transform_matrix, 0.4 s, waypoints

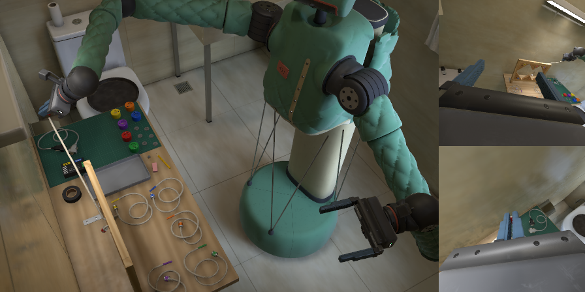R 945 -293 349, 56 -51 -65, -58 -80 14, 5. L 598 581 454, 91 -42 -7, -41 -91 6, 110. Camera 1101 814 1343, -39 -51 -77, -80 61 0
right matrix: 0.592 -0.578 0.562 0.945 -0.296 -0.805 -0.515 -0.293 0.750 0.138 -0.647 0.349; gripper: 0.005
left matrix: 0.090 -0.414 0.906 0.598 0.026 -0.908 -0.418 0.581 0.996 0.061 -0.071 0.454; gripper: 0.110

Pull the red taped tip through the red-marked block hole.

right matrix: 0.596 -0.577 0.558 0.921 -0.290 -0.803 -0.521 -0.375 0.749 0.149 -0.645 0.369; gripper: 0.000
left matrix: 0.089 -0.414 0.906 0.598 0.025 -0.908 -0.418 0.581 0.996 0.060 -0.070 0.454
